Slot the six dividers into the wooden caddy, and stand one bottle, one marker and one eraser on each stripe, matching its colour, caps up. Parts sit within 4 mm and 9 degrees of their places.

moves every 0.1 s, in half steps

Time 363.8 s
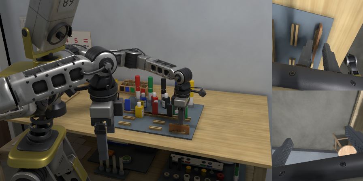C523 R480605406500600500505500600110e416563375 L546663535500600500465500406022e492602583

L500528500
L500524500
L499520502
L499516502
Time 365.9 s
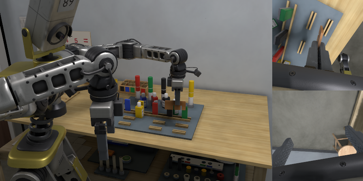C523 R480605406500600500505500600110e416563375 L541643546501600500485500401003e489593593

L462448591500470500500
L459460597500470500500
L459468601501472503500
L459474601501472503500
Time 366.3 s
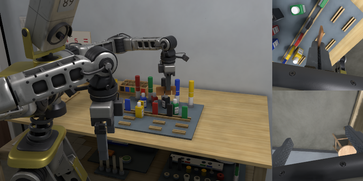C523 R480605406500600500505500600110e416563375 L532634568500600500506500400003e477590609

L460480602500470500500
L459482604500470500500
L458484603500472500500
L458488603502472501500
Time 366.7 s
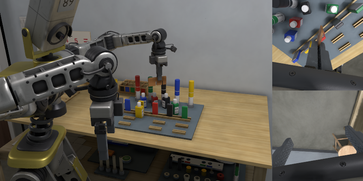C523 R480605406500600500505500600110e416563375 L523631590501600500528500404003e461589620

L459490604502472501500
L458492606500470500500
L458492606500470500500
L457494605500472500500
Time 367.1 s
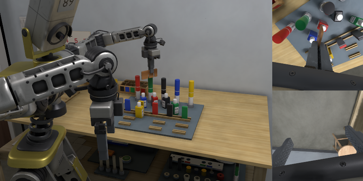C523 R480605406500600500505500600110e416563375 L515629610501600500546500411003e446589627

L459496604500472500500
L458500606500470500500
L458504606502470501500
L457508605502472501500
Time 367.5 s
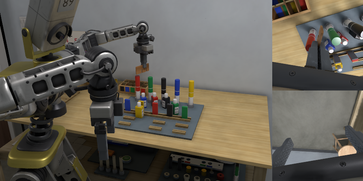C523 R480605406500600500505500600110e416563375 L505629635500600500566500425003e435589629

L458512603500472500500
L460520602500470500500
L461530600502470501500
L462542596502472501500
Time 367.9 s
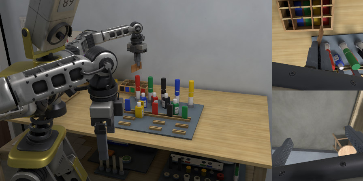C523 R480605406500600500505500600110e416563375 L496634657500600500581500441003e431589630

L465558586500472500500
L471572573501472498500
L480576549503476499500
L489570526502480501500
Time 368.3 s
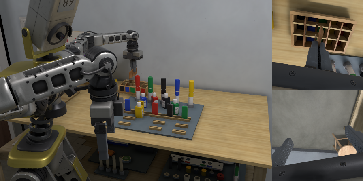C523 R480605406500600500505500600110e416563375 L491649671500600500591500458003e431590630

L496552511500486500500
L500532504501490498500
L499514502
L500504500
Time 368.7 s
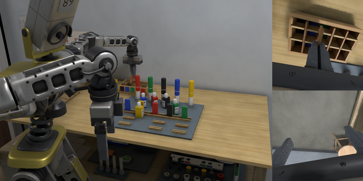C523 R480605406500600500505500600110e416563375 L490655672501600500593500464003e432590630

hold
L501500498
hold
L500504500499500502500
L500510500
L501512498
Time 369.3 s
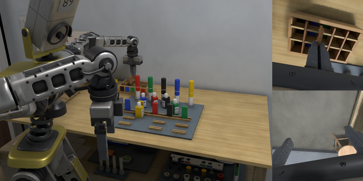C523 R480605406500600500505500600110e416563375 L491657672500600500593500463003e433591630

L501510498
L500510500
L500514500
L500518500
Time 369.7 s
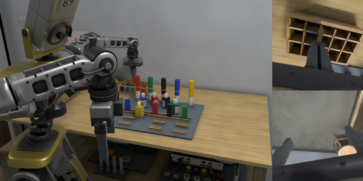C523 R480605406500600500505500600110e416563375 L491659671500600500593500463003e433591630

L500522500
L500528500
L500530500
L500528500
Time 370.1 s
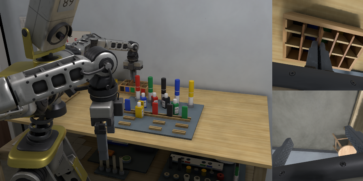C523 R480605406500600500505500600110e416563375 L491664671500600500593500463003e435592629

L500526500
L500520500
L500512500
hold
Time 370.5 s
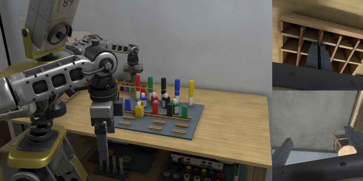C523 R480605406500600500505500600110e416563375 L491669671500600500593500463003e436593629

hold
hold
L500500500500500500510
hold
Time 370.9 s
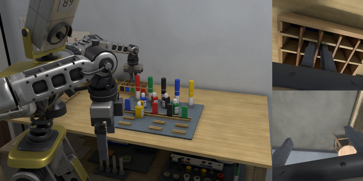C523 R480605406500600500505500600110e416563375 L491669671500600500593500463013e436593629

hold
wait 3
L500488500
L500472500
L500450500
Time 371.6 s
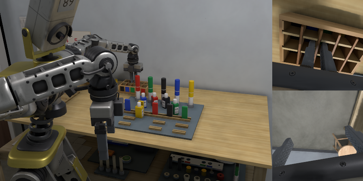C523 R480605406500600500505500600110e416563375 L491667671500600500593500463013e435593629

L502434497500500500506
L514426476
L529426455500498500513
L541438434
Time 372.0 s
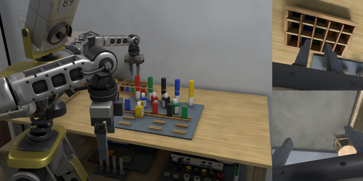C523 R480605406500600500505500600110e416563375 L494651666500600500593500464030e432590630

L548452424499498502506
L553464418499498502500
L554470416500496500500
L555474414
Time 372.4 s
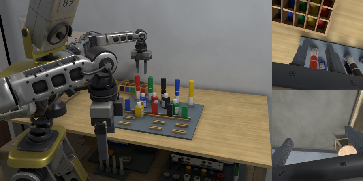C523 R480605406500600500505500600110e416563375 L505642649500600501594501466036e435590629

L555476414498498499500
L555478414
L554480413499498502500
L555484412e556500484
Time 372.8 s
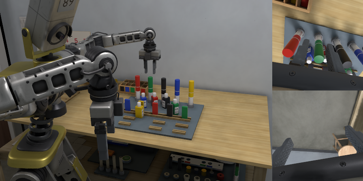C523 R480605406500600500505500600110e416563375 L516637631500600500594500467036e445592627

L556486413500498500500e560496482
L556494413498496499500
L554504413
L550524420500498500500
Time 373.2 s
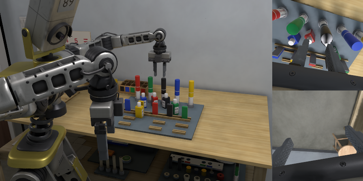C523 R480605406500600500505500600110e416563375 L527636614500600500595500469036e458592622

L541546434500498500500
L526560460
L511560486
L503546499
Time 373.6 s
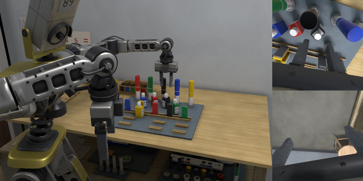C523 R480605406500600500505500600110e416563375 L534646602499600500595501470036e464595618

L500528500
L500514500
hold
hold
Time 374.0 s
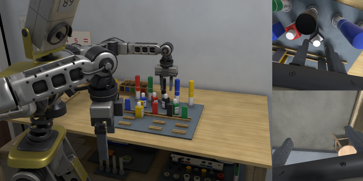C523 R480605406500600500505500600110e416563375 L535651602500600500595500470036e464597618

hold
hold
L496494491500502500500
L492490479500506500500
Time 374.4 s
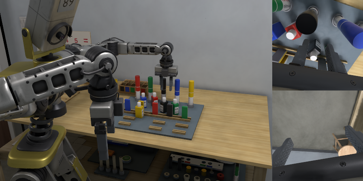C523 R480605406500600500505500600110e416563375 L534651602500600500595500470036e464597618

L488488465501510498500
L487492460501514498500
L492502470500512500500
L496512486499508502500
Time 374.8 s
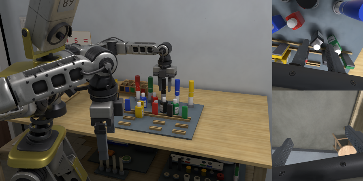C523 R480605406500600500505500600110e416563375 L532649595501600500593499462036e464596619

hold
L498504499
hold
hold
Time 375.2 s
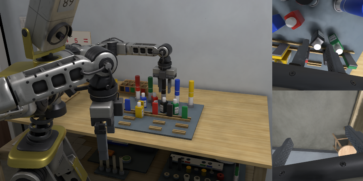C523 R480605406500600500505500600110e416563375 L532651594500600500592500460036e464597619

L500496496
L498492487
L496492479501502498500
L494496478
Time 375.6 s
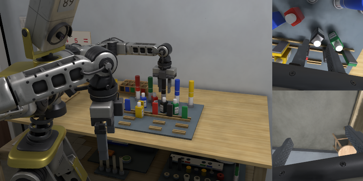C523 R480605406500600500505500600110e416563375 L531650591500600500592500460036e464597618

L496504486
L499510495
L498510499
L500504500
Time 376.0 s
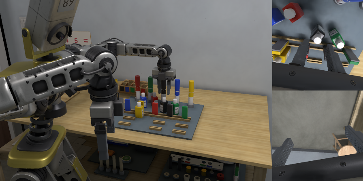C523 R480605406500600500505500600110e416563375 L531651590501600500591500459036e464597618

hold
hold
L502506501499502502500
L502514501
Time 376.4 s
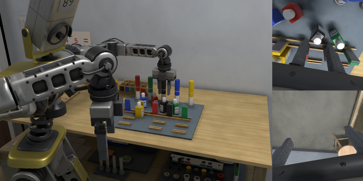C523 R480605406500600500505500600110e416563375 L531652590500600500591500459036e464597618

L500522500
L500526500
L500528500
L500526500
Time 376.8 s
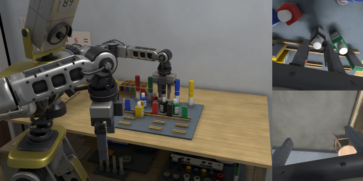C523 R480605406500600500505500600110e416563375 L531657590500600500591500459036e465599618

L500520500
L500514500
L500508500
hold
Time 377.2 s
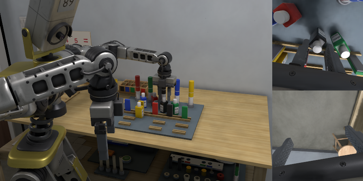C523 R480605406500600500505500600110e416563375 L531660590500600500591500459036e465600618

hold
L500500500500500500474
hold
hold
hold
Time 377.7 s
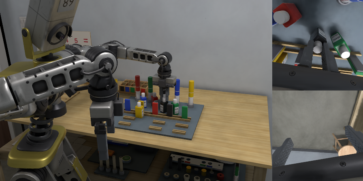C523 R480605406500600500505500600110e416563375 L531660590500600500591500459018e465600618

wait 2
L500488500500498500500
L500470500500496500500
L499442502500492500500
L494420506500488500500
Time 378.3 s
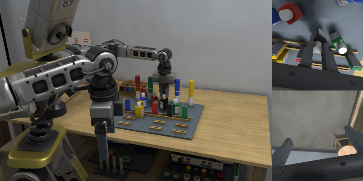C523 R480605406500600500505500600110e416563375 L531654590500600500592500462018e464598618

L490406513500486500500
L485400521500484500500e489464510
L479402532500484500500
L470410543500484500500
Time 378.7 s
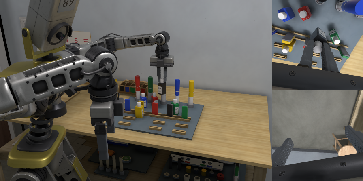C523 R480605406500600500505500600110e416563375 L528633594500600500596500472018e461591620

L460424555500484500500
L451436566499484502500
L446452575499484502500
L443468580500484500500
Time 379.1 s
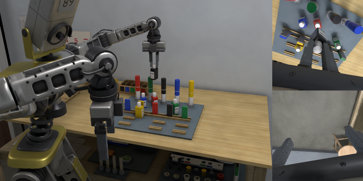C523 R480605406500600500505500600110e416563375 L518619608500600499599500484018e452588625

L439482583502484501500
L438494584502484501500
L439504587500484500500
L439510587500484500500
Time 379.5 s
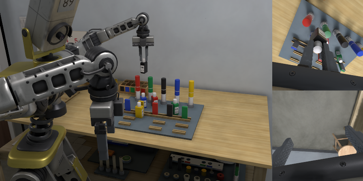C523 R480605406500600500505500600110e416563375 L505617626500600500600500496018e437588629

L438516584500484500500
L439520583500484500500
L438524584502484501500
L441530584502484501500
